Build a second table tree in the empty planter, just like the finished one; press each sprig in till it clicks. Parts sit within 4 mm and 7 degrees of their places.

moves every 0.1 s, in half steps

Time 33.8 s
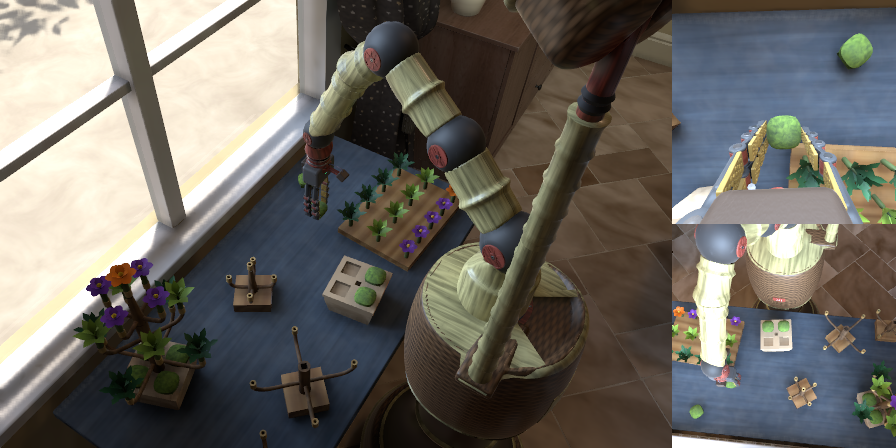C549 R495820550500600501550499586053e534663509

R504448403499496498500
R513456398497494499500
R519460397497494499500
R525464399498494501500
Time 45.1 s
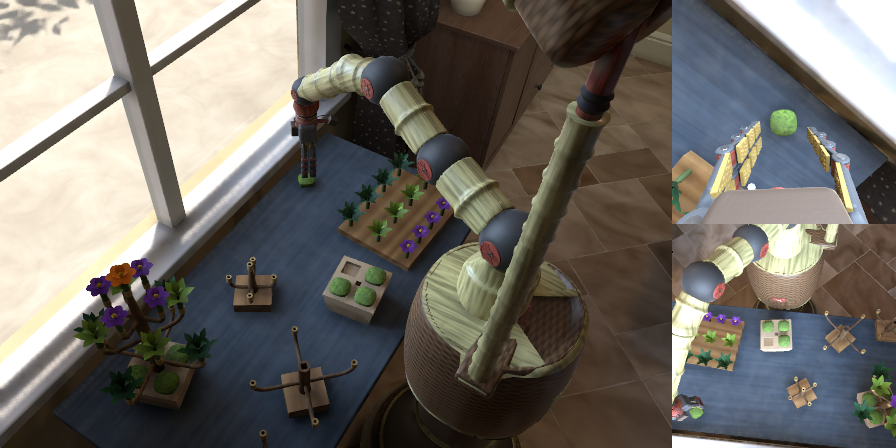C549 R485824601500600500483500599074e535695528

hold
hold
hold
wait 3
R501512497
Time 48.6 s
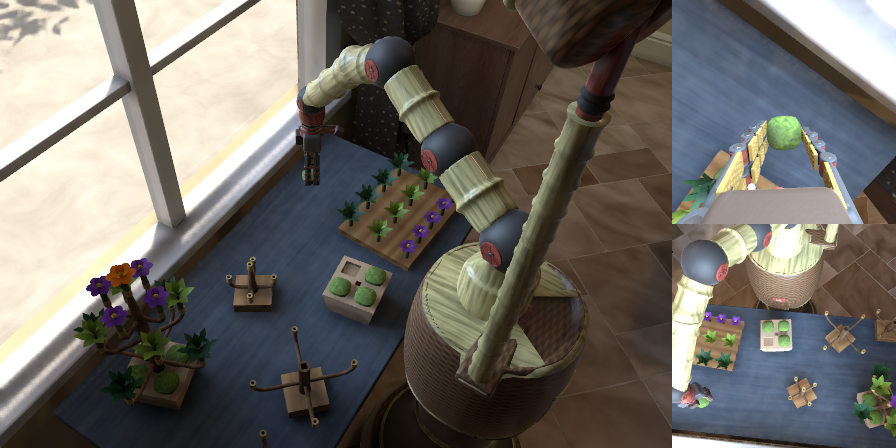C549 R490819584499600501494499600053e536677521

R531460398497518499500
R533464398497518499500
R533468398497516499500
R534470395499516498500
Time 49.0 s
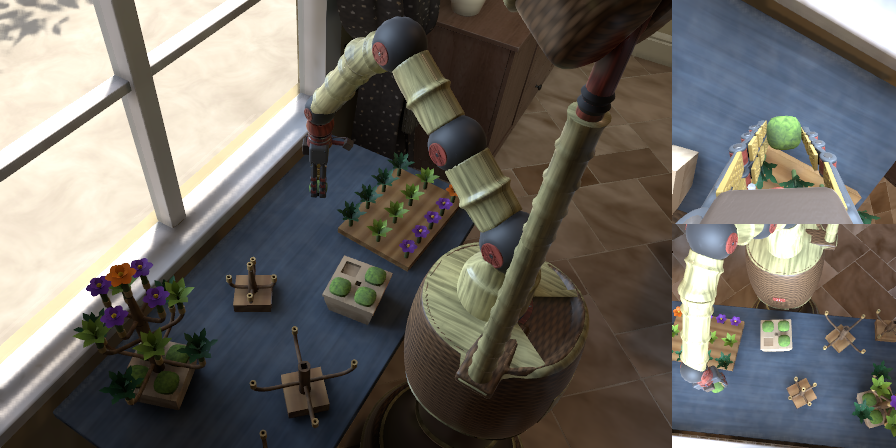C549 R497812564499600501506499600053e539661511

R534472395499518498500
R534472395497518499500
R535474397497516499500
R536476396497516499500
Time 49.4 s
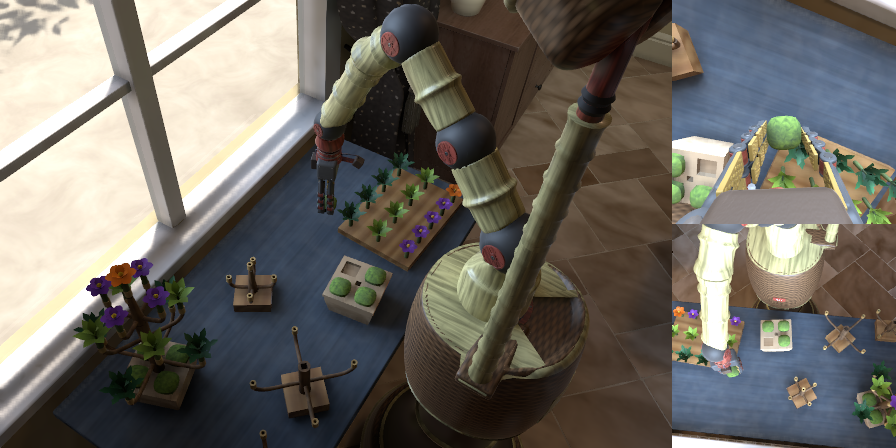C549 R503807542499600501518499598053e541649500

R536480396499518498500
R536482396499518498500
R536486396497516499500
R537490398498516501500
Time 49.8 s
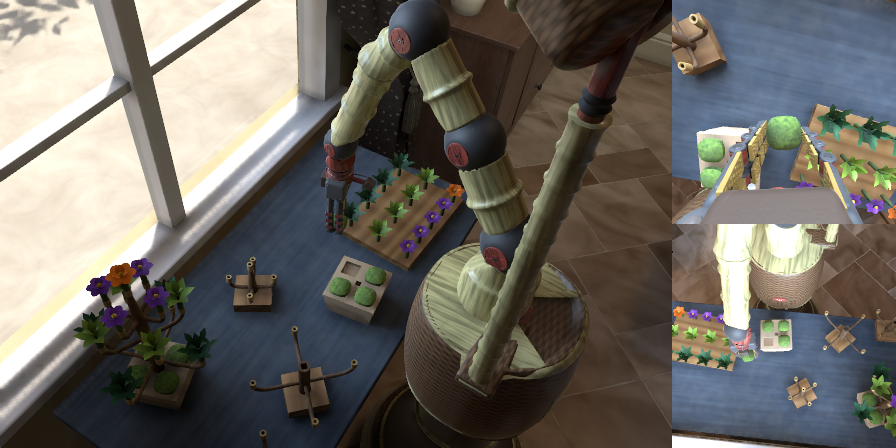C549 R510804521500600501530499595053e544640489

R536500400498516501500
R535508407497514499500
R529516422497510499500
R522520440500506500500
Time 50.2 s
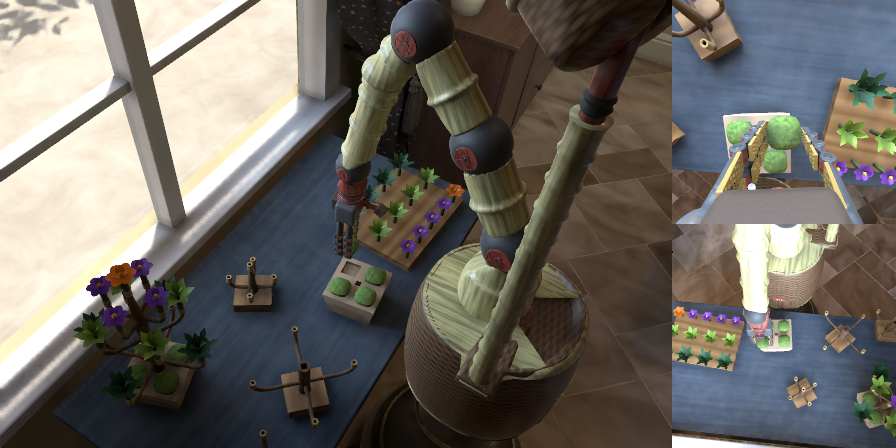C549 R517806502500600501539499592053e543637482

R516520459
R510514475
R507506488497500499500
hold
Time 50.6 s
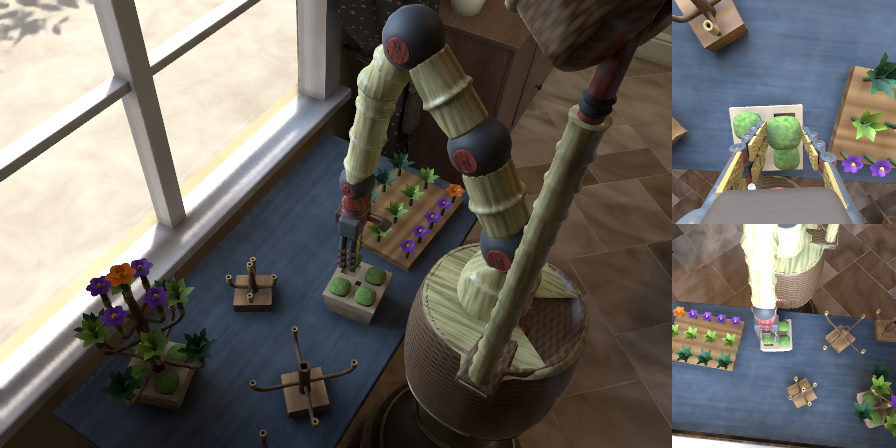C549 R519809496500600501541499591053e540639481

hold
hold
hold
hold
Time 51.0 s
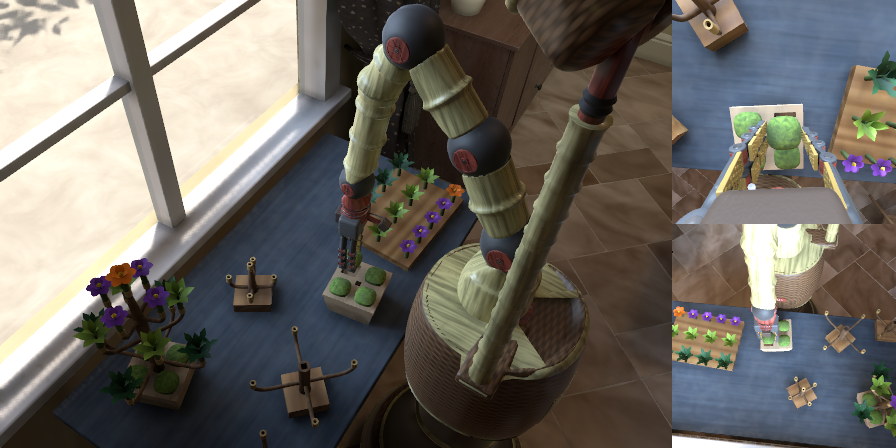C549 R519809496500600500541500591053e540639481

R504500503
hold
hold
hold
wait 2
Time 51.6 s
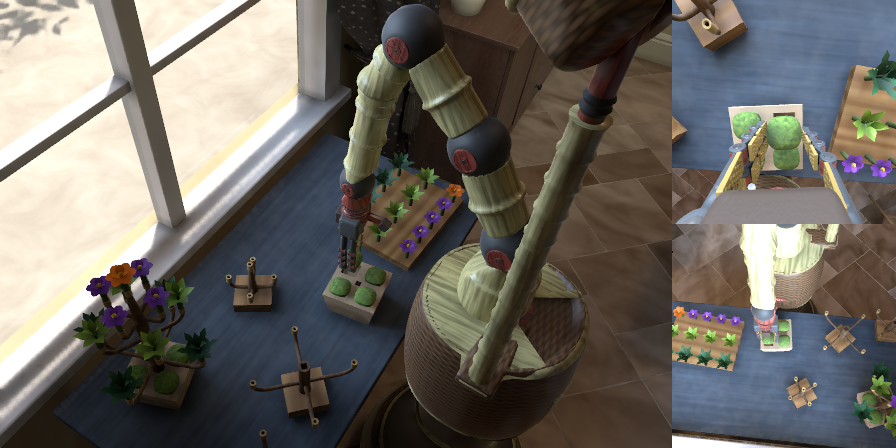C549 R519810496500600500541500591053e540639481

hold
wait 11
R504510503508500503500
R503522505514500506500
R503528501517500507500
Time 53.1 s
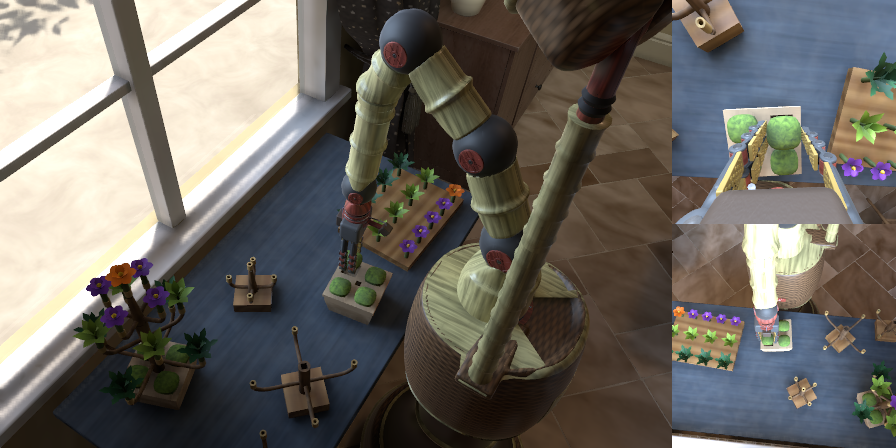C549 R519813497498600506541496591053e539641480

R502524499515500508500
R505524496
R508524494
R507512492
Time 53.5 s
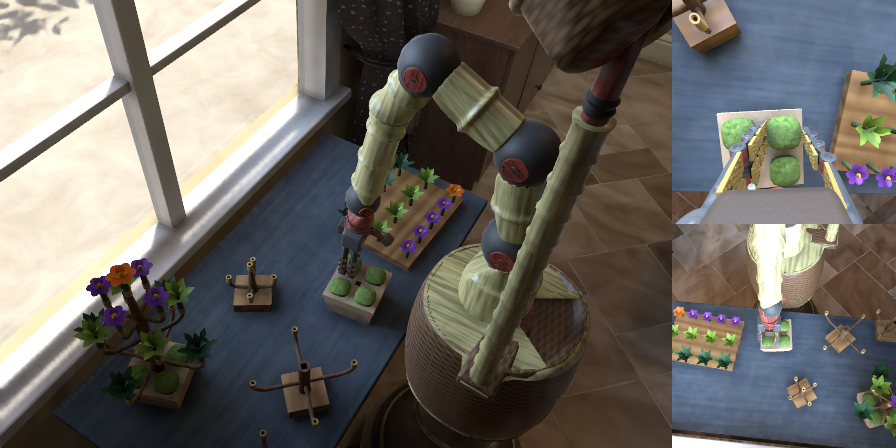C549 R519817497495599511541492591053e546648473

R506502490
R505498493494500496500
R506500499487500495500e459496544
R503506505484500494500
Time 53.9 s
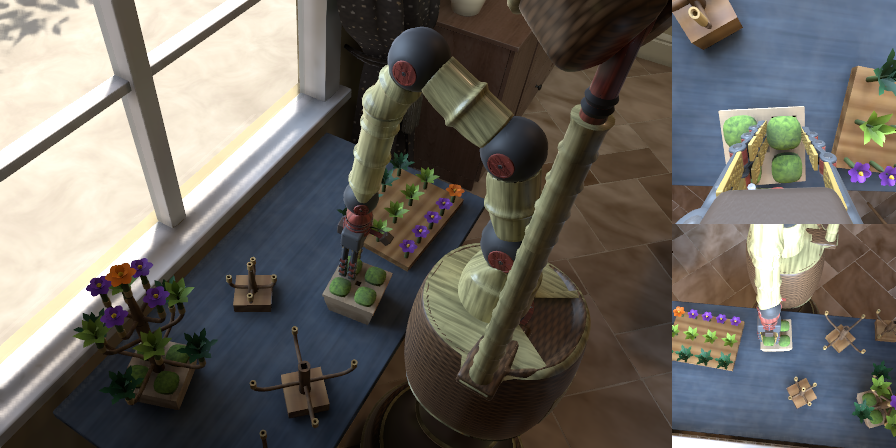C549 R519817496498600507541495591053e542647476

R501508506484500494500
R502512504489500496500
R501510502
R503504501
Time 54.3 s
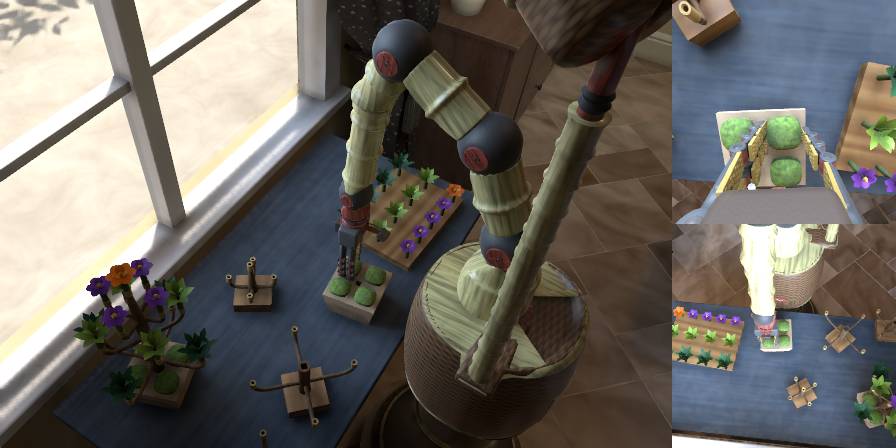C549 R519820497500600500540500591053e537648484

hold
hold
R503498501500500500507
hold
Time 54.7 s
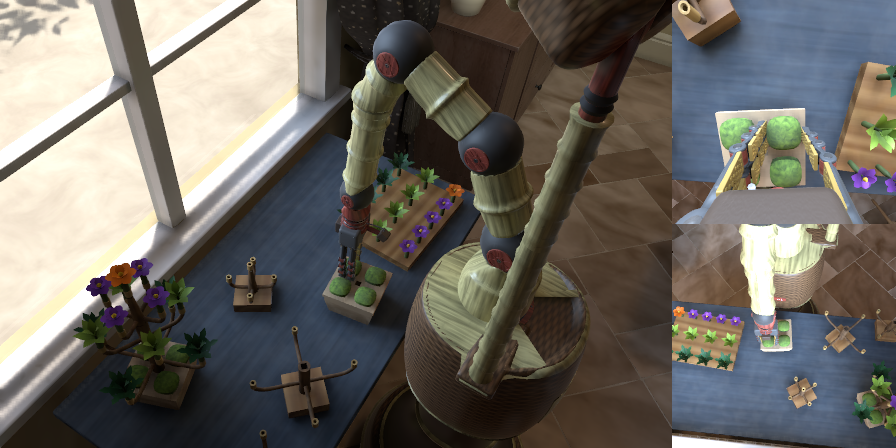C549 R519820497500600500541500591053e537648484

hold
hold
hold
hold
hold
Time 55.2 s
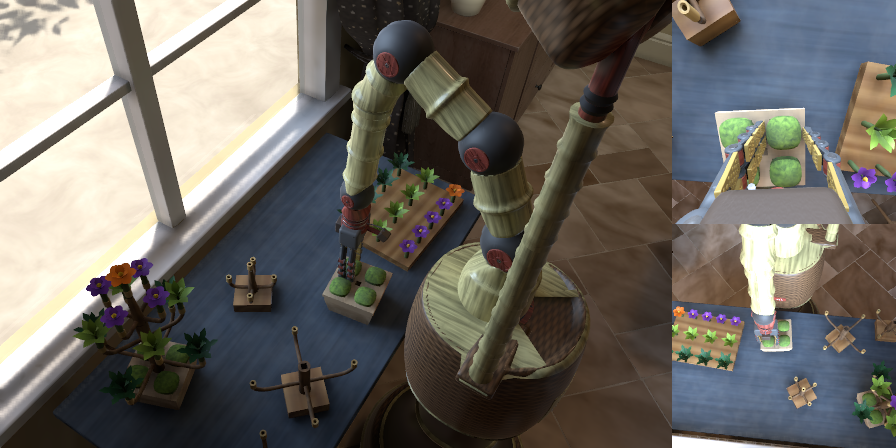C549 R519820497500600500541500591060e537648484

hold
R500482500
R501464497498500501496
R498440486
R491426469500502500500
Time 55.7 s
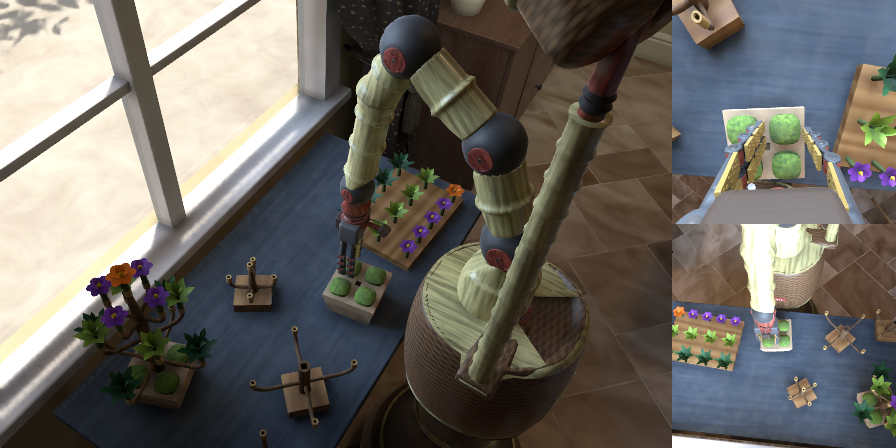C549 R519814496499600500541501591060e540643481

R482426444
R476434423500504500500
R472448409497506499500
R467458405497506499500
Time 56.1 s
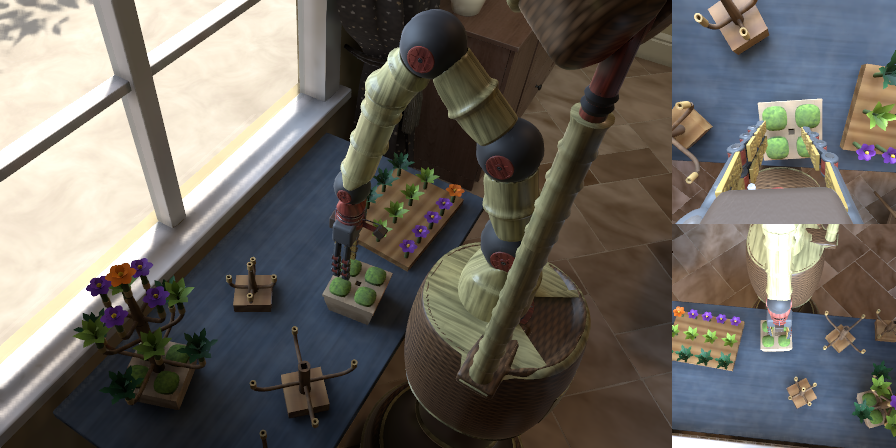C549 R514800482499600501543500590056e546633465

R468468402497504499500
R467472400498504501500
R467476398498506501500
R467480398
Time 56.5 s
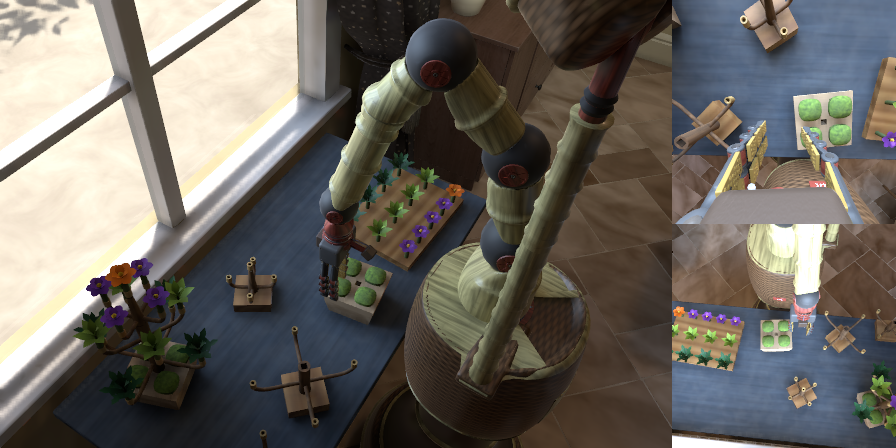C549 R507795461500600501546499589056e547629451

R467484398498504501500
R464488398496506502500
R466492397496506500500
R466498397496506500500
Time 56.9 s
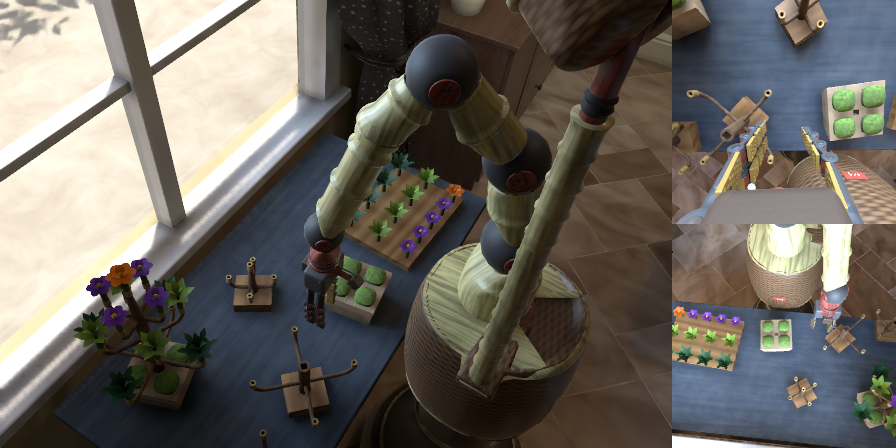C549 R500792440500600501549499587056e545629439

R466504401
R468512407498504501500
R473518422
R479522439
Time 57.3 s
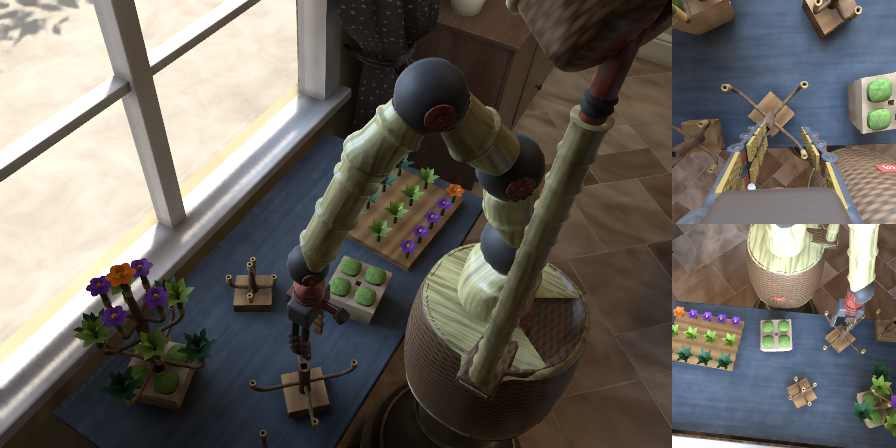C549 R493794421500600501552499586056e540632429

R487522460
R492516475
R499508489498502501500
hold
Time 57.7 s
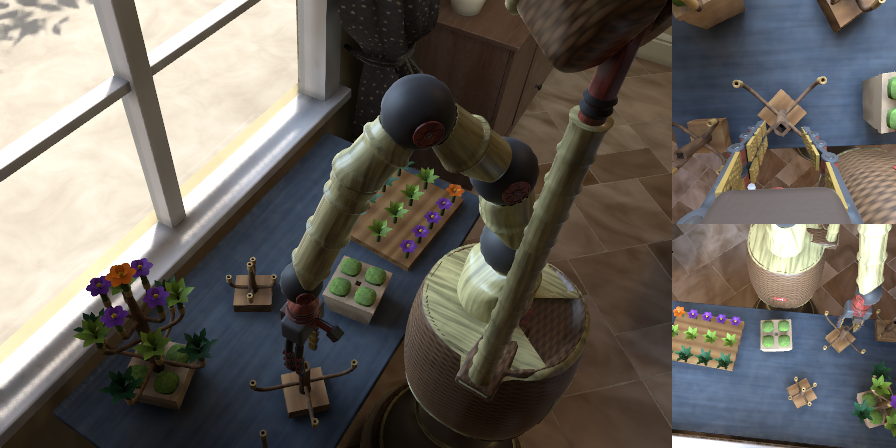C549 R490798415500600500552500585056e536635426

hold
R502496499
hold
hold
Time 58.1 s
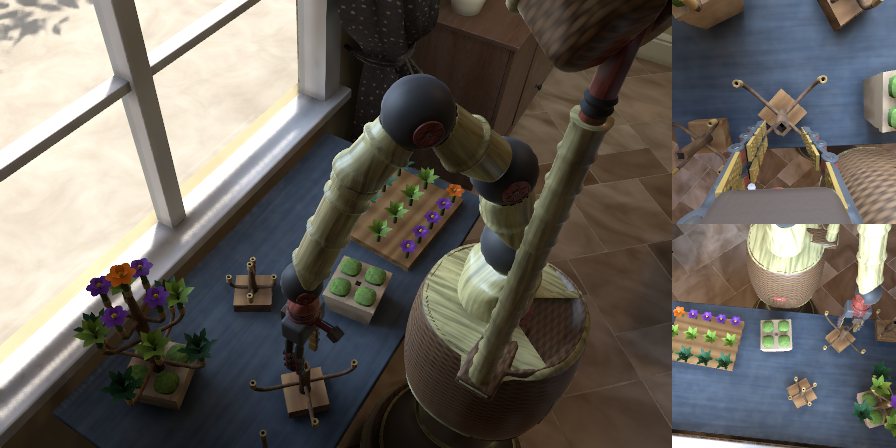C549 R490798415500600500553500585056e536635425

hold
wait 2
R502514499
R503534496
R502554495
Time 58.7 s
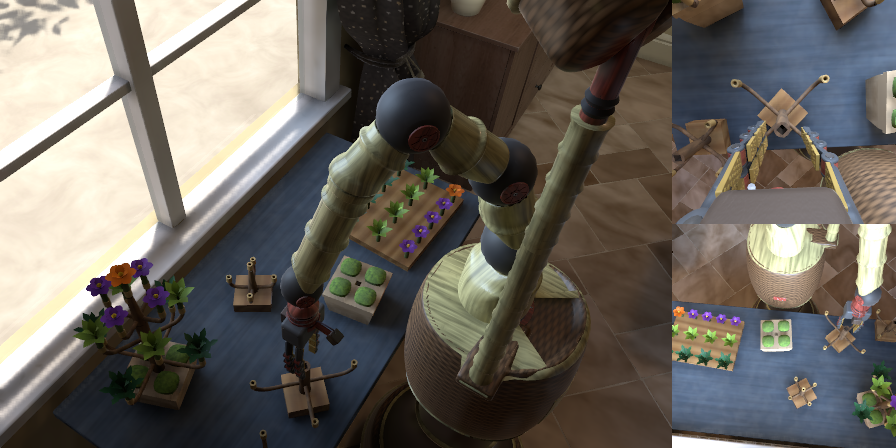C549 R490802415500600500553500585056e533638425

R502558495
R504550498
R504532500
R503514501
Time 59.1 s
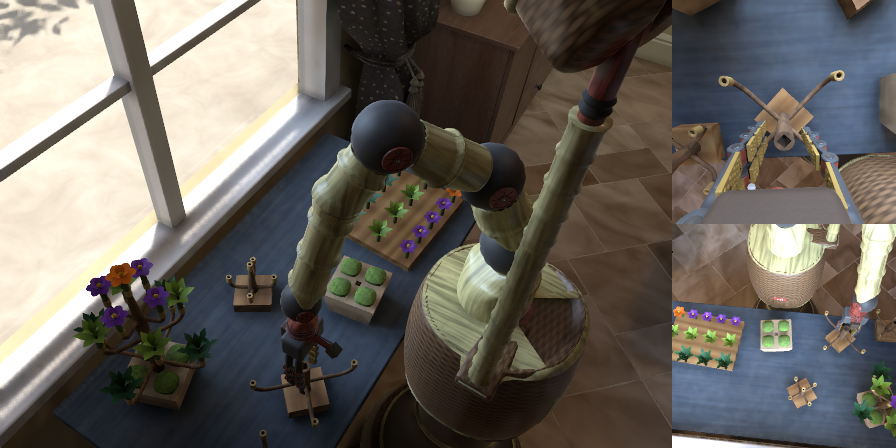C549 R490813414500600500552500585056e526645422

R503502501
hold
R503496501500500500460
R500496500500500500460
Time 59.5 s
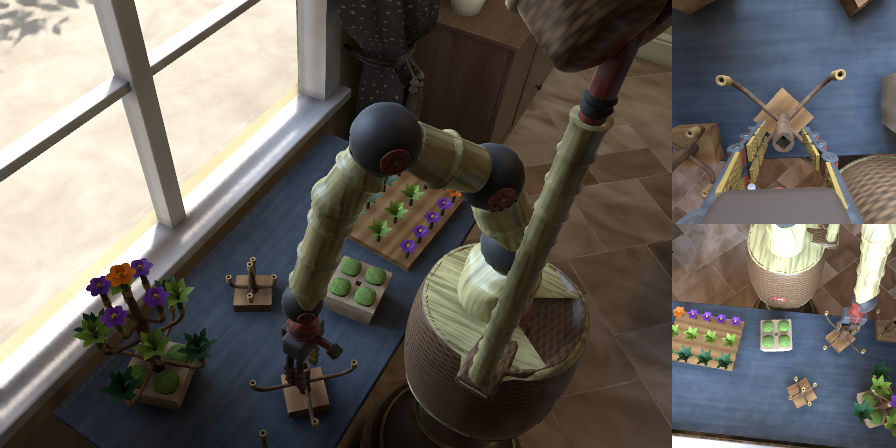C549 R490813414500600500552500585056e525646422

R500496500500500500460
hold
R503496501500500500460
R504496500500500500460
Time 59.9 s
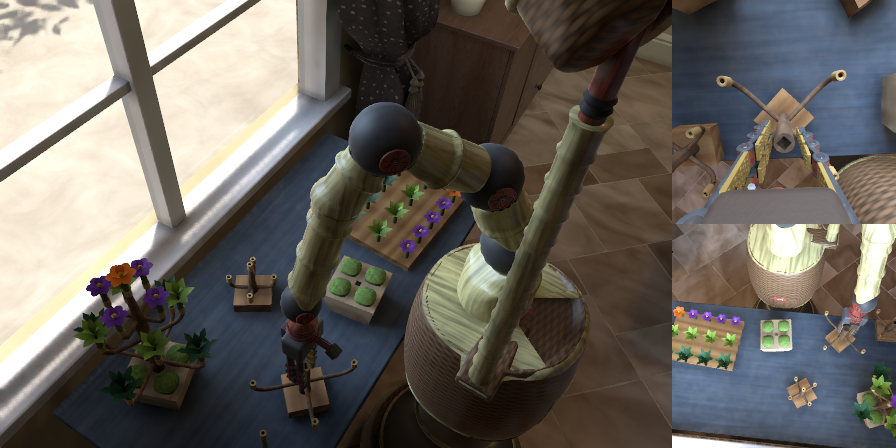C549 R490813414500600500552500585036e525646422

R503496501498500501464
hold
hold
hold
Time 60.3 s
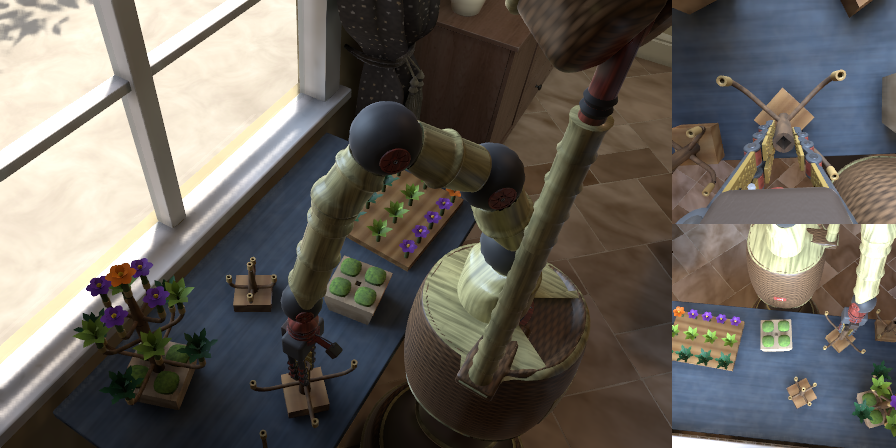C549 R490813414500600499553501585027e525645423

hold
hold
hold
hold
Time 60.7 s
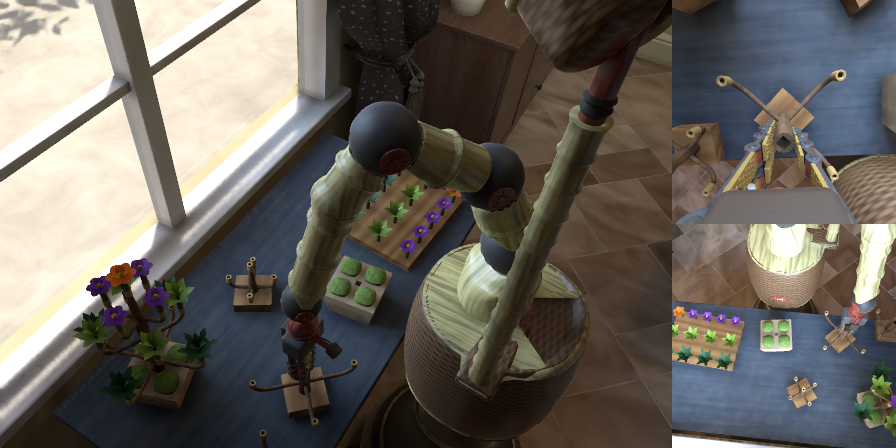C549 R490813414500600499552501585026e525645423

R503484501
R502470499
R502446499
R506428504
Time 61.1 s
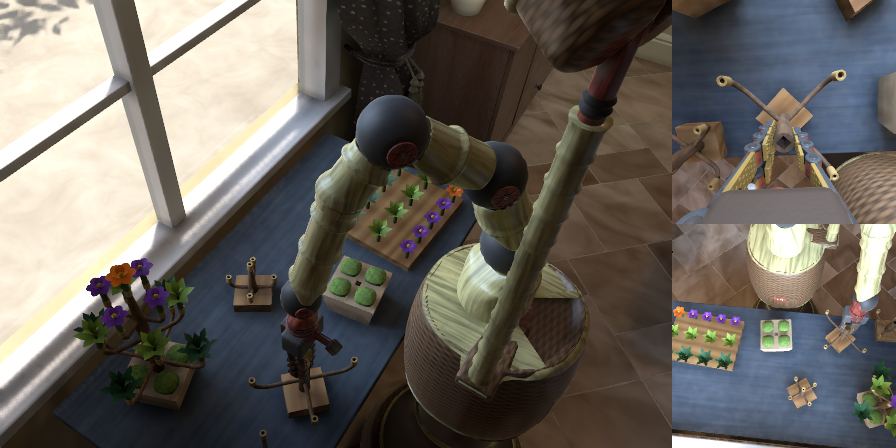C549 R490808414500600499552501585026e529642423

R513412518500504500500
R520408537502512499500
R529416559502520499500
R537432577502524499500
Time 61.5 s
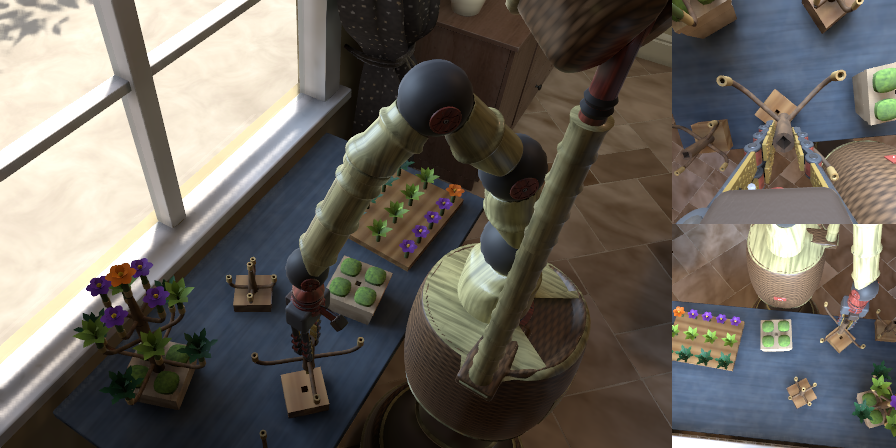C549 R494791421500600500559501581026e544630430

R542448591500526500500
R544458596502526499500
R547466597502528499500e541478540
R548474599502528499500e536482538
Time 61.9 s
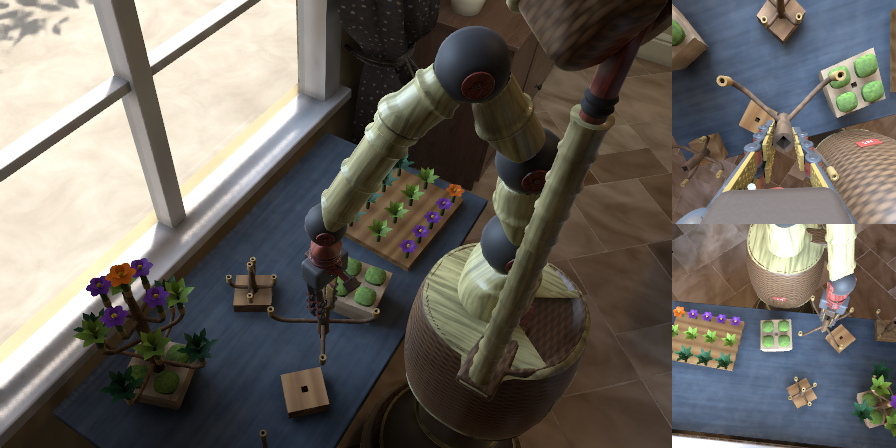C549 R502782440499600499573501569026e557623440

R549480601502526499500e533488537
R547486602504526498500e530494534
R549490601504528498500e523496533
R549494601504528498500e517498536
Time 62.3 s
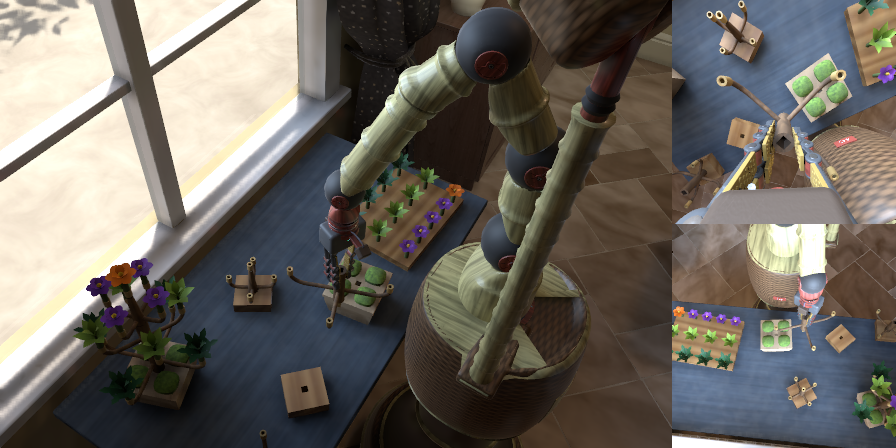C549 R511779460499600499584501554026e565620447

R550504598502526499500e508502539
R547512593502524499500e499508540
R542518578504518498500e490510538
R536522560504512498500e485512534
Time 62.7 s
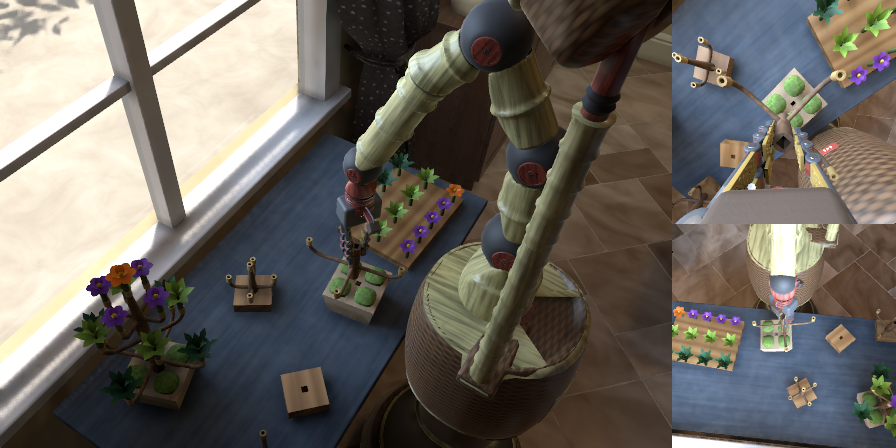C549 R520781479499600499592501539026e566621455

R525520539e483512528
R517516525e486512522
R508508512e488508512
R506502504e492504506
